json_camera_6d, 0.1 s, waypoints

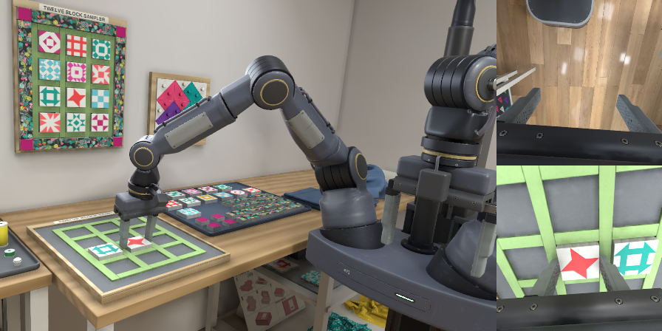R -271 179 942, -20 94 29, -70 7 -71, 56. L 248 115 531, -9 98 20, 70 20 -69, 110. Base. Camera 421, 9 -98 -19
{"right": {"position": [-0.271, 0.179, 0.942], "rotation": [0.689, 0.347, -0.637, -0.696, 0.072, -0.714], "gripper": 0.056}, "left": {"position": [0.248, 0.115, 0.531], "rotation": [0.711, -0.073, 0.700, 0.697, 0.204, -0.687], "gripper": 0.110}, "base": [0.000, 0.000, 0.000]}

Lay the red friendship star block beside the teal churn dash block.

{"right": {"position": [-0.271, 0.180, 0.942], "rotation": [0.696, 0.344, -0.630, -0.689, 0.076, -0.720], "gripper": 0.064}, "left": {"position": [0.248, 0.115, 0.532], "rotation": [0.710, -0.072, 0.700, 0.697, 0.204, -0.687], "gripper": 0.110}, "base": [0.000, 0.000, -0.001]}
